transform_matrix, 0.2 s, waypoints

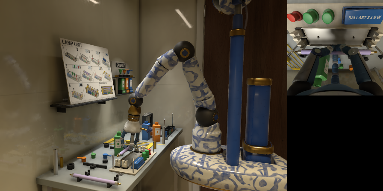R 425 111 64, 13 -2 -99, 50 86 5, 8, tips 0 -5 146, 6 4 146, -20 12 146. Base. Camera -36 1140 430, 35 -93 -8, -94 -35 0
matrix: -0.853 0.504 0.131 0.425 0.506 0.862 -0.021 0.111 -0.124 0.048 -0.991 0.064; gripper: 0.008; thumb: 0.000 -0.005 0.146; index: 0.006 0.004 0.146; middle: -0.020 0.012 0.146
base: 0.000 0.000 0.000

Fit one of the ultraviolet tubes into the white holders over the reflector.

matrix: -0.849 0.512 0.132 0.425 0.508 0.859 -0.061 0.111 -0.145 0.015 -0.989 0.063; gripper: 0.000; thumb: 0.000 0.005 0.140; index: -0.006 -0.004 0.137; middle: -0.007 0.004 0.140
